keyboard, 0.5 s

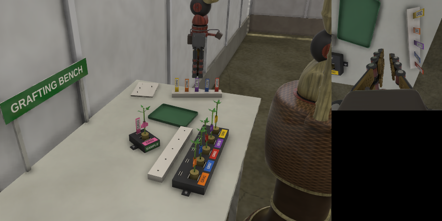R 131 506 1270, 0 100 -1, 15 1 99, 13. Base. Camera 669, -1 48 88, 100 1 0

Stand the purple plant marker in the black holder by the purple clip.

> d10 f27 w91 q2
